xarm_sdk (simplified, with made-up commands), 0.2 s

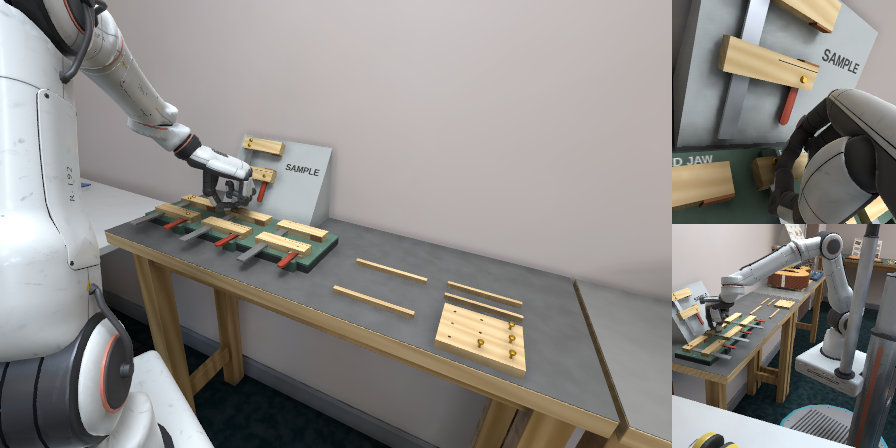R 475 421 41, 9 -2 -100, 94 -32 9, 0, tips 24 57 154, 28 73 156, 9 64 89, -14 61 80, -31 59 73. Base. Camera 95 -330 392, 65 63 -42, 72 -69 6
arm.set_servo_cartesian([474.9, 421.4, 40.9, 174.8, -0.3, 71.5])
arm.set_gripper_position(0)
arm.move_thumb(24.5, 57.2, 153.8)
arm.move_index(28.1, 72.7, 155.6)
arm.move_middle(9.2, 64.3, 89.3)
arm.move_ring(-14.3, 61.2, 79.7)
arm.move_little(-31.3, 59.2, 72.7)
base.move(0.0, 0.0, 0.0)

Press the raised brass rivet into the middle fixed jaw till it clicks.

arm.set_servo_cartesian([475.1, 421.0, 52.7, 175.0, 0.0, 71.5])
arm.move_thumb(26.1, 65.5, 150.0)
arm.move_index(28.8, 65.2, 151.9)
arm.move_middle(9.2, 64.3, 89.2)
arm.move_ring(-14.9, 61.0, 79.7)
arm.move_little(-30.7, 59.2, 72.8)
